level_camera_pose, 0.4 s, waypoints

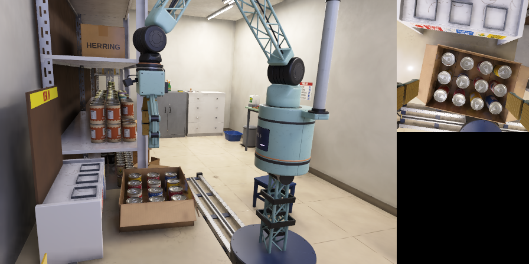R -161 233 908, 0 100 0, -30 0 95, 176. Base. Camera 1244, 1 21 98, 100 -4 0
R460558477500600500470500595176 B500500500

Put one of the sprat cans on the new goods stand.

R463577478500600500508500600129
